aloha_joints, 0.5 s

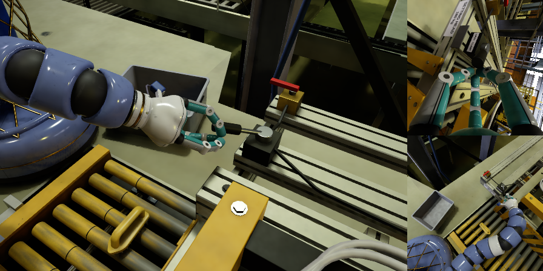R joints 30 12 -21 19 12 -28 -24, 954 -81 543, 61 58 -54, 68 -5 73, 4, tips 0 -10 147, 9 5 147, -8 5 147. Torso joints 168. Camera 1136 -444 935, -36 63 -69, 86 52 2
[0.527, 0.210, -0.374, 0.339, 0.205, -0.494, -0.412, 0.03, 0.000, -0.010, 0.147, 0.009, 0.005, 0.147, -0.008, 0.005, 0.147, 0.168]

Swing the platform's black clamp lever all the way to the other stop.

[0.363, 0.176, -0.378, 0.386, 0.036, -0.466, -0.295, 0.03, 0.000, -0.010, 0.147, 0.008, 0.005, 0.147, -0.008, 0.005, 0.147, 0.168]
